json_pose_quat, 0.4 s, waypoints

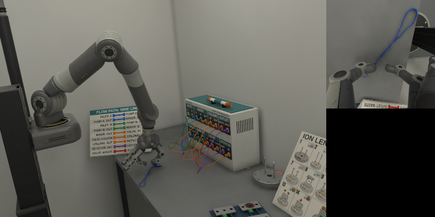R 467 -51 45, -6 12 -99, -99 10 7, 20, tips 0 -23 158, 30 125 157, 0 21 160, -30 125 157. Base. Camera 29 -1414 689, 36 90 -25, 91 -40 -11
{"arm": {"position": [0.467, -0.051, 0.045], "rotation": [0.016, -0.669, 0.740, 0.065], "gripper": 0.020, "thumb": [0.000, -0.023, 0.158], "index": [0.030, 0.125, 0.157], "middle": [0.000, 0.021, 0.160], "ring": [-0.030, 0.125, 0.157]}, "base": [0.000, 0.000, 0.000]}

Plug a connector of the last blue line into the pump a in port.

{"arm": {"position": [0.510, 0.006, 0.046], "rotation": [0.050, -0.580, 0.809, 0.080], "gripper": 0.021, "thumb": [0.000, -0.023, 0.159]}}
